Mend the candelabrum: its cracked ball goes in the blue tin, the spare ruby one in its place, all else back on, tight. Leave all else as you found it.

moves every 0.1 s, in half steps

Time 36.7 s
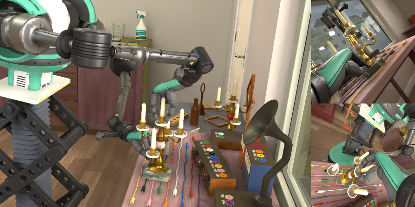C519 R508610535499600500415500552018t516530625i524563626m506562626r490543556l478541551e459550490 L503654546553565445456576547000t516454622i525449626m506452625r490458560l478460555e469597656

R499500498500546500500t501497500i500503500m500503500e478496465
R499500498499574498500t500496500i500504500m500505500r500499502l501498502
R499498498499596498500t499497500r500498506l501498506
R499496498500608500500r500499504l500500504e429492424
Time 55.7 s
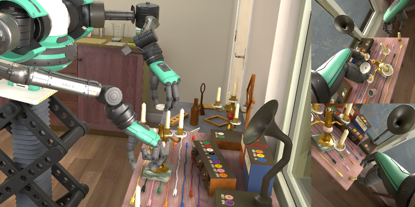C519 R496625487496600495598505521034t515522625i524572626m507571626r490540566l479540560e397551455 L508604548501600500428501569035t515479624i524429625m506429625r490457556l478458551e491546648

R524430553499460503500e532482500 L500492609500478500500e477490591
R523430551499462503500 L501498609502478499500e471496591
R520436550497462505500 L502504604503476501500e467500586
R520442550497460505500 L503512602503476501500e463504581
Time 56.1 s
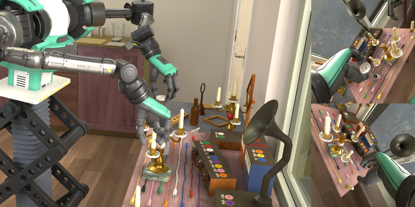C519 R500613496496600493590507544035t515522625i524572626m507571626r490540566l479540560e404547456 L509604568501600500419501558035t515479624i524429625m506429625r490457556l478458551e486545667

R520450550499460504500 L505522599503476501500e459508576
R518458551499462503500 L507534594502476499500e458514570
R516464549499462503500 L508542590500476500500e456518560
R512476549497462503500 L509554585501476502500e457522556
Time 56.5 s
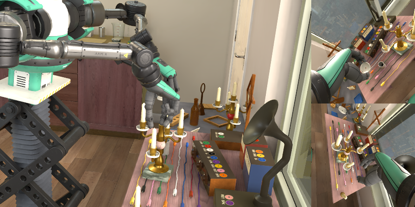C519 R504603507496599490571510569035t515522625i524572626m507571626r490540566l479540560e414544457 L510611590501600501409500541035t515479624i524429625m506429625r490457556l478458551e477548682

R512482549497460503500 L511562580502474499500e462524544
R512488549499460503500 L514570577502474499500e464522539
R509498548499462504500 L514574577502474499500
R505506549497462505500 L514574577500474500500
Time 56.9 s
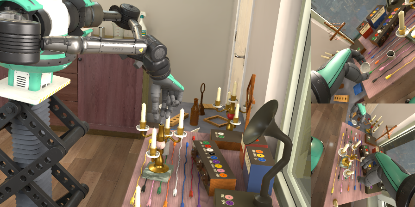C519 R506602517496599487549513586035t515522625i524572626m507571626r490540566l479540560e424543461 L513626606500600502403500524035t515479624i524429625m506429625r490457556l478458551e469553690

R505510549497462503500 L514574577500474500500
R505514547499462503500 L514576577500474500500
R503516547499462503500 L514576575502474499500
R503516547499462503500 L513574567502476499500
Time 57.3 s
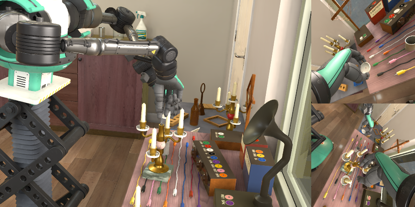C519 R507604526498599485526515595035t515522625i524572626m507571626r490540566l479540560e434544465 L515640620500600502400500508035t515479624i524429625m506429625r490457556l478458551e463557695

R504516545497462503500 L512572557500480500500
R505522541499466503500 L508568537500488500500e504514494
R503532535499472503500 L504562518
R500548521499482503500e523514518 L501546502
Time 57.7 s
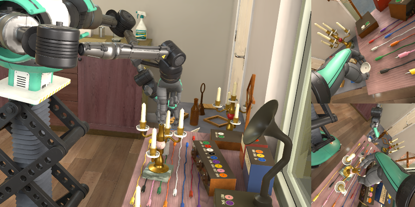C519 R508610535500599483500517599035t515522625i524572626m507571626r490540566l479540560e443547471 L517655629500600502400500498035t515479624i524429625m506429625r490457556l478458551e463561694

R499560511500490500500e514516512 L497532499
R499568504 L497516499
R500568500
R499556498
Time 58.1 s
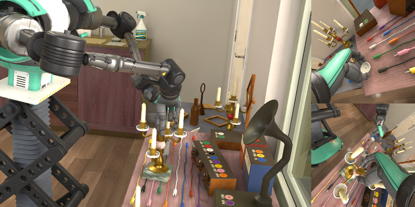C519 R508622536500599483498517599035t515522625i524572626m507571626r490540566l479540560e445551473 L517658629500600502400500498034t515479624i524429625m507429625r490457556l478458551e464563693

R500536500
R501516502
hold
hold
hold
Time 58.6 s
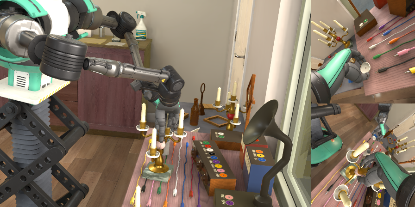C519 R508627536500599483498517599035t515522625i524572626m507571626r490540566l479540560e445554474 L517658628500600502400500498035t515479624i524429625m507429625r490457556l478458551e464563693

hold
hold
R500498500
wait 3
Rt500506500i500493500m500494500 Lt501494499i500503499m500503499
R499500498 Lt501500500i500501500m500501500
Ri500493500m500494500 Lt500501500i500499500m500499500
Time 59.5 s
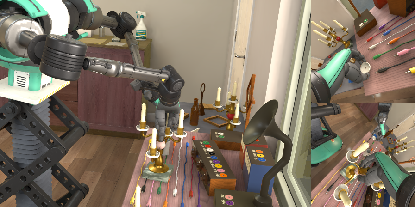C519 R508627535500599483498517599024t515527625i524566626m507566626r490540566l479540560e445553474 L517658629500600502400500498036t515479624i524428625m507428625r490457556l478458551e464563693

Rt500505500i500493500m500494500 Lt500502500i500498500m500498500
Rt500505500i500493500m500494500 Lt500503500i500498500m500498500
Rt500502500i500499499m500499499 Lt500504500i500497500m500497500
Rt501508498i499495498m499495498l500500499 Lt500507500i500495500m500495500r500502503l500502502
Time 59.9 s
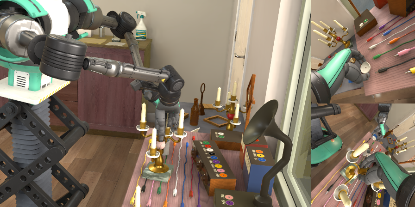C519 R508627536500599483498517599020t515529625i524563626m507564626r490540566l479540560e445553474 L517658629500600502400500498041t515481624i524425625m507425625r490457556l478458551e464563693

R499500498t502516495i498491497m499492496r500500497l500500497 Lt500507500r500501503l501503503
Rt502521492i498487496m499488495 Lt500507500i500496500r500502506l500502505
Rr500500497 Lr500501503
R500490500t502521493i498487496m500487495r500500497l501501498 L500492500t499503500l500500502
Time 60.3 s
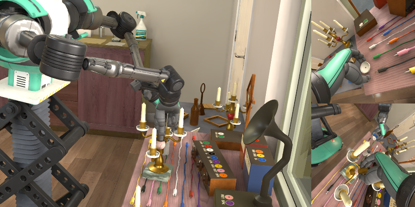C519 R508627535500599483498517599017t515531624i525562626m506563626r491540563l479540557e445554474 L517658629500600502400500499051t515488624i524421625m507422625r490459561l478461556e464563693

R500472500t502520493l501501498 L500476500i499498500r500500502l501500502
R500456500r500500497l501501498 L502462499t500498500i499500500
R500446500r499500497l500500498e496472495 L500456500t500497500i500501500r500500502
R500446500 L498456501r500500502l500500502
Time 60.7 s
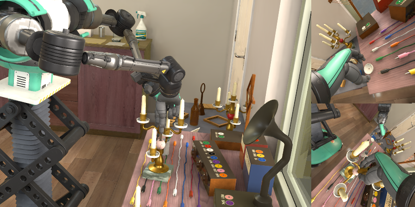C519 R508619535501599483498517599016t515531624i525561626m507563626r490540559l479541554e445551473 L517651628500600502400500498050t515486624i523420625m507422625r490459563l479461558e462560695

R500444500r500501497l500500498 L498458501r500500502
R500448500 L500468500i500501500
R500450500l500501498 Lr500501501
R498464501 L500496500r500501501
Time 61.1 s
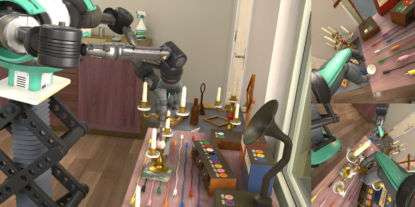C519 R508609535500599483498517599016t515531624i525561626m507563626r491541557l478541552e444547472 L517646628500600502400500498049t515486624i524421625m507422625r490460565l478461559e461558696

R498482501r499501499
hold
hold
Rt503520493r500502499l500500499
R498490501 L501492491500502500500t500498500i500501500m500501500
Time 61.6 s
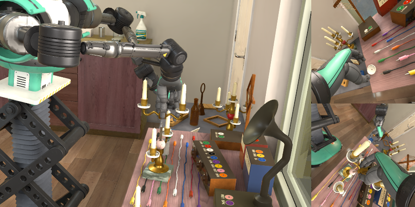C519 R508608535500599483498517599016t515531624i525561626m507563626r490542556l478542551e444546472 L517646629500600502400500498049t515486624i524421625m507422625r490460566l478461559e460558697

R497482499 L502478474499508503500t501491500i500504500m500504500r500500499l501500499
R491476492 L506458452497514505500t500498500i500501500m500501500r500499500l501500500
R482478483 L510440434496520506500t500491499i500505500m500505499r500500499l500500499e527482481
R471480476 L512430420494524508500t500503500i500499500m500499500r500500501l500500501e536474474
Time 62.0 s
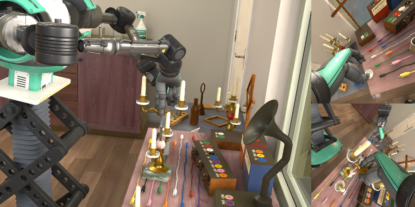C519 R506604534500599483498517599016t515531624i525561626m507563626r490543555l478542551e442545470 L518639620497600500400497507041t515480624i524424625m507424625r490460565l479461559e464557694

R463484470503500501500 L513424416494526508500i500499500
R460488467 L512426414494526508500i500498500
R459488465503500501500 L512426414494526508500
R459488465504500499500 L510428413495526510500
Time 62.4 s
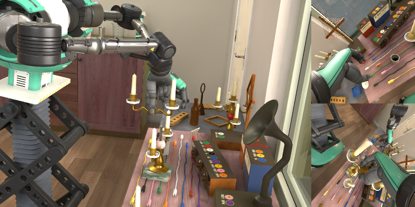C519 R498602527500599485498515599016t515531624i525561626m507563626r490543555l478542551e433544465 L521623602491600498404492526044t515483624i524424625m507423625r490460566l479461560e472552687

R459488465 L507434412494526508500e543474450
R459490465503500501500 L500442410492526509500e542476447
R459490465503500501500e450496481 L495448407492524509500e540480443
R459492463 L490458402494524508500e540488435
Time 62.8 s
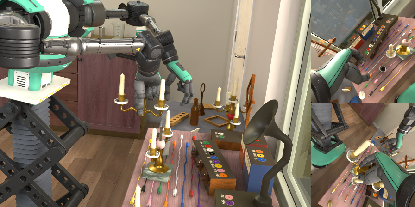C519 R490600520500599487498513599016t515531624i525561626m507563626r490543555l478542551e422545460 L521611583484599496411487543045t515483624i524424625m507423625r490460566l479461560e481547676

R459492465502500499500 L485466400494524508500e538492429
R459496465503502501500 L478476398494524508500e535498426
R459496465 L473484395494524508500e530502425
R459496465503500501500i496487495m499487494 L468490395494524508500e527506420
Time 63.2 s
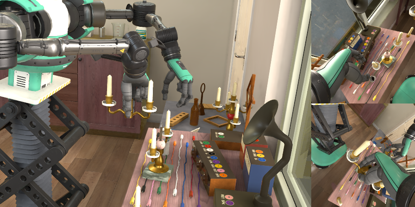C519 R482600513500599489499511599016t515531624i525561626m507563626r490543555l478542551e411545457 L517606562477597496421484558045t515483624i524424625m507423625r490460566l479461560e488546661

R457496465 L466496395492524507500e522508417
R460498467503500501500 L469506405494522506500
R465498471 L474518420496518506500
R471498476502500499500 L482534443495512504500
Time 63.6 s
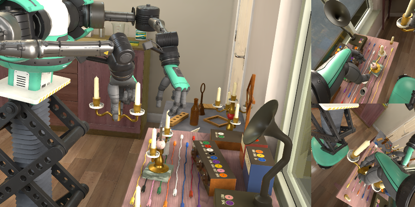C519 R473600506500600490499510600016t515531624i524561626m506562626r490543555l478542551e400546455 L511607542471596497432482571045t515483624i524424625m507423625r490460566l479461560e492549644

R477496480502500499500 L488546464496508501500
R484496488 L494560481498504501500
R492498494 L495570491
R497498499 L499576498498500501500e497532490
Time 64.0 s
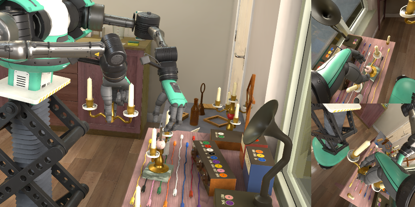C519 R470600503501600491499509600016t515531624i524561626m506562626r490543555l478542551e395547455 L509619536470595497435482574045t515483624i524424625m507423625r490460566l479461560e491556639

L500574500e498530492
L500562500e498526492
L500546500
L501526502
